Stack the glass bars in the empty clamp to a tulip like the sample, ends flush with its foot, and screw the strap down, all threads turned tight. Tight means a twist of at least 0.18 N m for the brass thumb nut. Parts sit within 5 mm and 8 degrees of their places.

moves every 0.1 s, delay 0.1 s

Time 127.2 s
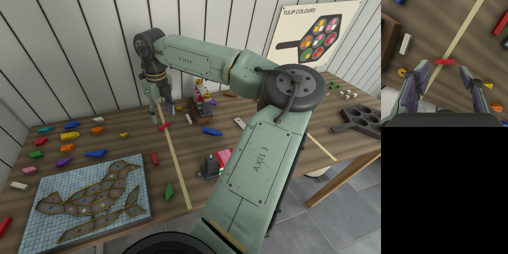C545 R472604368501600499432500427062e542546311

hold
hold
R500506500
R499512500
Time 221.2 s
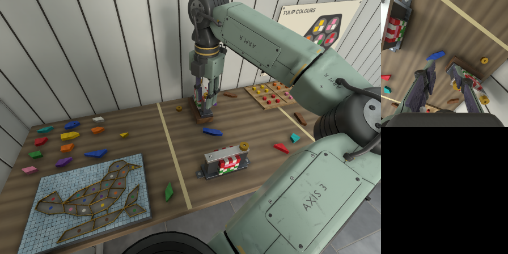C545 R507581365503600504418500557037e558545296

R474499536502466500500
R474501535502466500500
R474504535502466500500
R476516532502469500500
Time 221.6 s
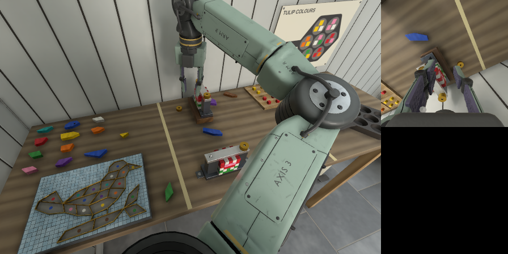C545 R496581380501600506401500510037e546548309

R479529528502472500500
R484540522502478500500
R489545517502484501500e497529511
R494538510502491501500
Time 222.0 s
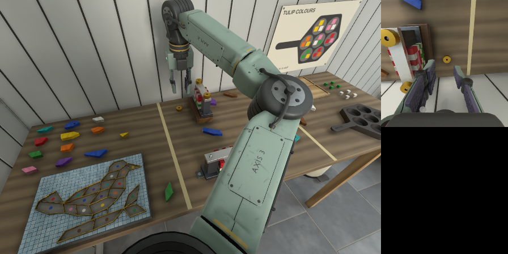C545 R488594391498600507403500474037e540557316

R496525505501495500500
R499511502
hold
hold
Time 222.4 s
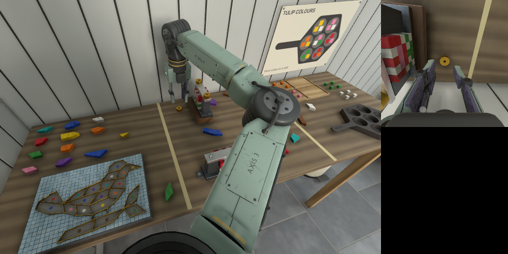C545 R486603393498600508406500467037e540561317

hold
hold
hold
R500505500
R499511499
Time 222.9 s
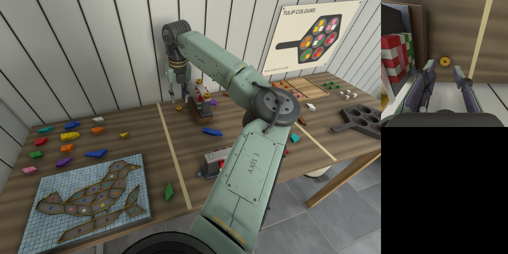C545 R486603393498600508405500467037e541561317

R499520499
R499524500
R500521501
R500515500
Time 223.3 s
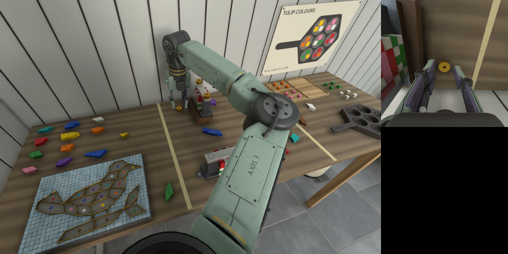C545 R486612393498600508405500468037e542565317

R500506500
R500502500
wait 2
R500500500500500500480
hold
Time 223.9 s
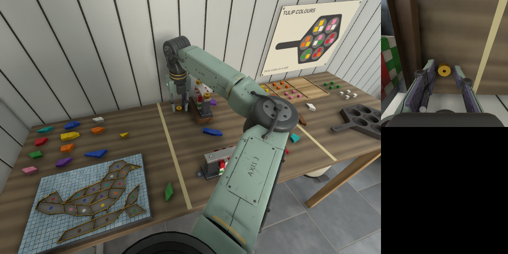C545 R486614393498600508405500468037e542567317

hold
hold
hold
hold
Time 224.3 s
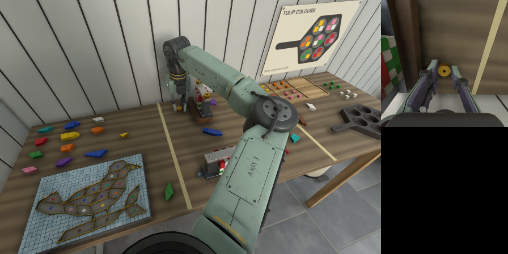C545 R486614393498600508405500468024e542567317

hold
R500500500500500500490
hold
hold
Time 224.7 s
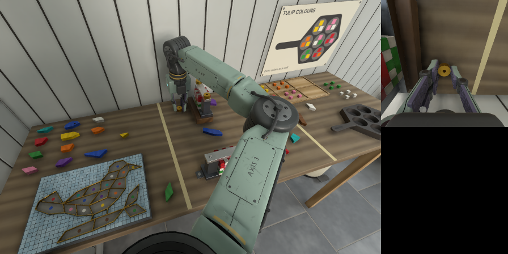C545 R486614393498600508405500468024e542567317

R500496500
R500488500
R501477497500496500500
R503466491500489500500
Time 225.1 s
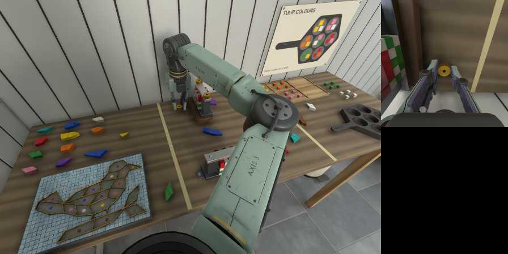C545 R486610393497600508406500466024e542564317

R506467484499481500500
R508478478499473500500
R509489474499467500500
R509493472499466499500
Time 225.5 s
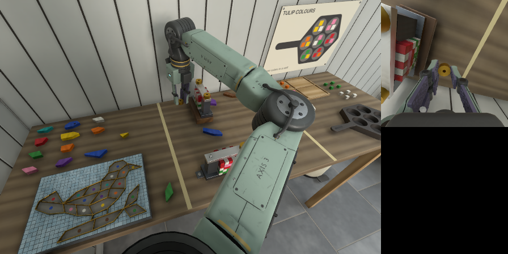C545 R489600384495600506425500434024e547561312

R509492472499466499500e517493484
R509492473499466499500e516490483
R510492473499466499500e515487482
R510492472499465499500e514485481
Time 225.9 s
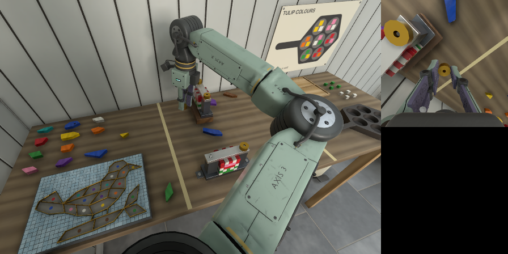C545 R493596373494600503465501406024e554557305

R509491472499465499500
R509491472499466499500e512491483
R509492472499465499500e512489481
R510492473499466499500e512493482
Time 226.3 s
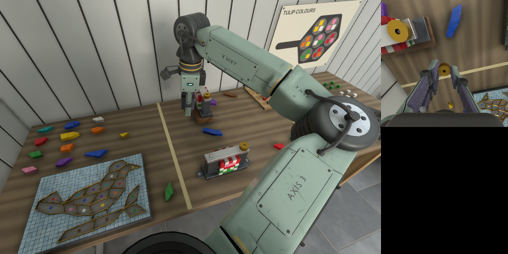C545 R496593362495600500509501400024e559554299

R510492473500466499500e511492482
R509492473500466499500e511490480
R509492473500465499500e511496482
R510491473500465499500e510494480
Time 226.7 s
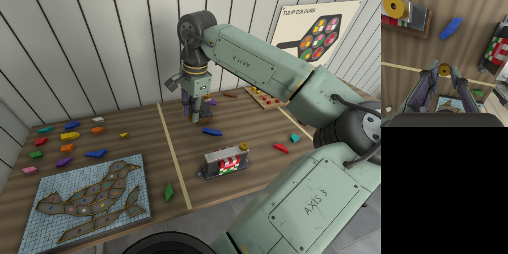C545 R501589349497600499561501421024e565550289

R510492473500466499500e510493478
R509491472500466499500e510496479
R509491473500466499500e510494477
R510492474500466499500e510497478
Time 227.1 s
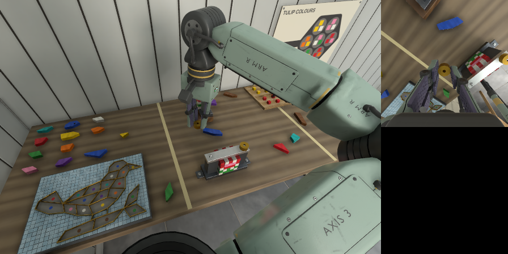C545 R505586337499600499592500460024e569547279

R510492473500466500500e509497476
R509492473500465500500e510499475
R509492473501466500500e508496473
R509492474501467500500e507498475
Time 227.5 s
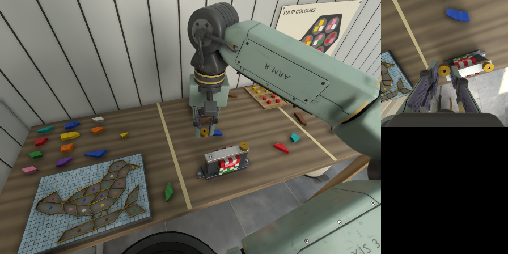C545 R509582326500600500600500509024e573547268

R508493478500472500500e507504482
R505495484500479500500e505508491
R503498491499488500500
R501499496
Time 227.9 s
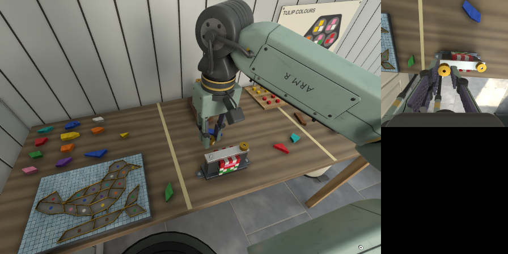C545 R511580319500600501593500538024e575548263

R500499499500499500500
hold
hold
R501506499500499500500
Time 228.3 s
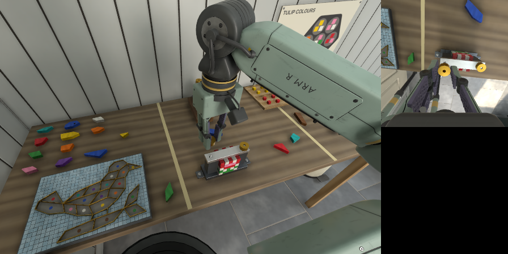C545 R511580318500600500592500540024e576549263

R502512498500498500500
R503520496500497500500e504504489
R503524496500497500500e503498484
R502521497e502499488
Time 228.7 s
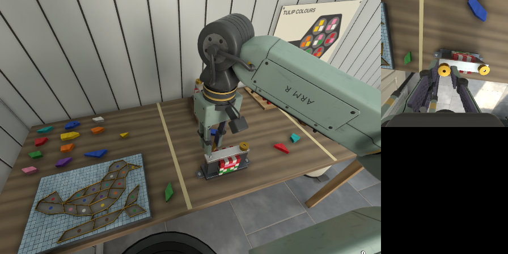C545 R512586317500600500590500543024e577551261

R500514499500499500500e502503496
R500509500
R500507500
R500505500
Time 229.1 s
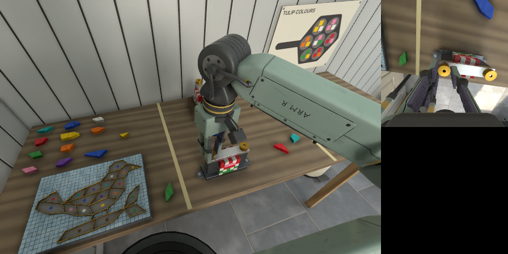C545 R512593317500600500590500544024e578552258

hold
hold
R500501500500523500500
R500501500500546500500e494474485
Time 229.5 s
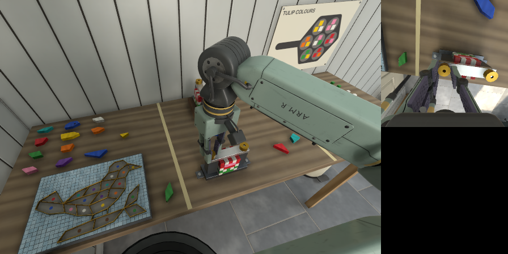C545 R512593317500600500591500542024e578552258

R500501500500557500500
R500501500500557500500e494480489
R500501500500557500500e498494497
R500501500500557501500e499500500
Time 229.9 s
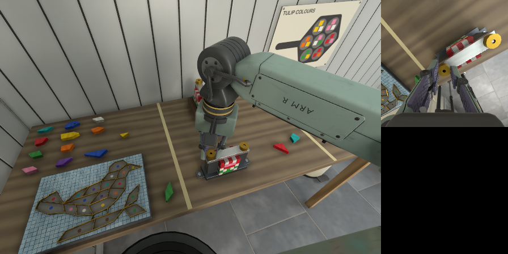C545 R512593317500600500593500463024e575542253

R499501500500558500500e500500500
R499501501500559500500e501502502
R499501501500558501500e502505502
R499501501500557501500e501502500
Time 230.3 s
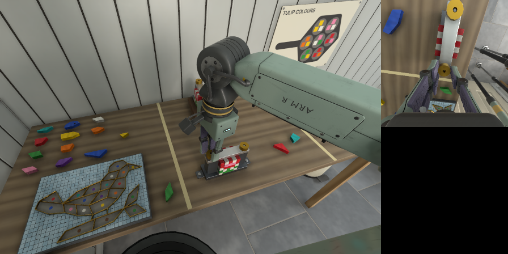C545 R512593317500600500535500406024e575542253

R500501501500557500500e500500500
R500501501500558500500e500499499
R500501501500559500500e499498499
R500501501500557500500e499498499
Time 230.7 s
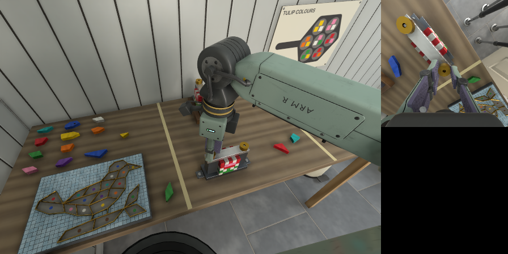C545 R512593317500600500454500411024e575542253

R500501501500557500500e501502501
R500501501500558500500e502504502
R500501501500558500500e501502501
R500501501500557500500e500500500
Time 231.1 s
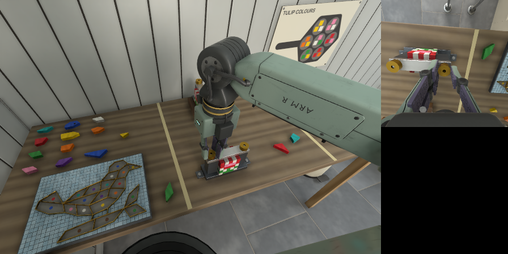C545 R512593317500600500401500484024e575542253

R500500501500558500500e501502501
R501500501500558500500e499498499
R501500501500558500500e499497498
R501500501500557500500e500500500
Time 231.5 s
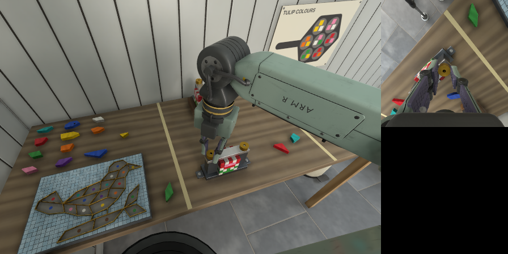C545 R512593317500600500422500562024e574541253

R501500501500558500500e501502501
R501500501500557500500e501501500
R501500501500557500500e500500499
R501500500500554500510e502505502
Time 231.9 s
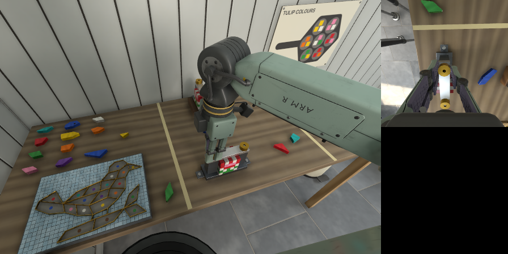C545 R512593317500600500493500600024e575542253

R501500500500535500508e503508503
R500500500500514500500
hold
R499500500500496500500
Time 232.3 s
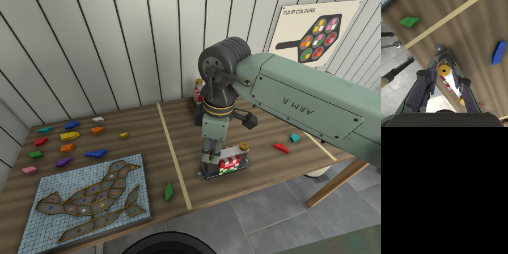C545 R512593317500600500524500597032e575543254

R500501500500477500500
R500501500500456500500
R499501500500444500500e505518510
R500500500500443500500e502510506
